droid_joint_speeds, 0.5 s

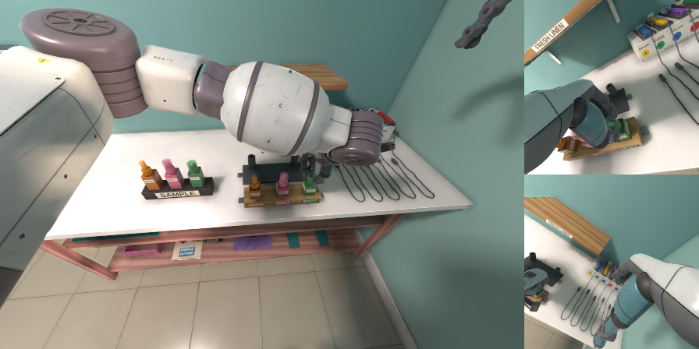R joints 46 108 14 115 102 -77 29, 556 -464 463, 0 0 -100, 100 0 0, 119, tips 21 -14 152, 30 130 154, 6 130 155. L joints 130 4 -104 109 63 -92 119, 609 -211 105, 0 1 -100, -98 -21 0, 22, tips 22 -37 153, 33 -80 154, 9 -79 154. Torso joints 405. Base. Head -5 45. Camera 227 -8 518, 70 -7 -71, -10 -100 0

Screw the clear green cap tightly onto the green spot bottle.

[0.01, -0.01, 0.00, 0.00, 0.00, -0.01, 0.00, 0.00, 0.000, 0.000, 0.000, 0.000, 0.000, 0.000, 0.000, 0.000, 0.000, 0.02, 0.39, -0.07, 0.11, -0.03, 1.22, -1.74, 0.94, 0.000, 0.000, 0.000, 0.001, 0.002, -0.001, 0.000, 0.003, -0.001, -0.001, 0.000, 0.000, 0.000, 0.00, 0.00]
